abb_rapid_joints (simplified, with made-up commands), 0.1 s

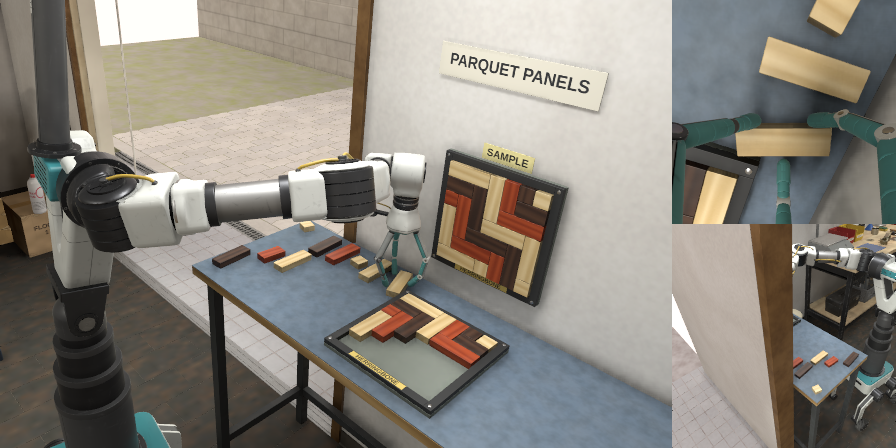R joints 107 35 -113 83 100 -75 46, 701 -230 23, 1 0 -100, 100 -2 1, 57, tips 0 -35 199, 30 18 199, -30 17 199. Torso joints 266. Base. Camera -162 -1114 797, 53 71 -46, 81 -58 5
MoveAbsJ [107.3,35.3,-112.9,83.3,100.5,-74.5,45.8], v10, fine, tool0;
g_MoveTo 56.6;
Set_thumb [0.0,-34.6,199.3];
Set_index [30.1,17.7,199.2];
Set_middle [-30.3,16.8,199.1];
Set_torso [266.3];
Set_base [0.0,0.0,0.0];

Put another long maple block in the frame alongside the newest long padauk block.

MoveAbsJ [106.8,35.4,-113.0,83.4,100.1,-74.0,45.9], v50, fine, tool0;
g_MoveTo 56.9;
Set_thumb [0.0,-33.8,199.3];
Set_index [29.8,17.6,199.2];
Set_middle [-30.3,17.0,199.0];
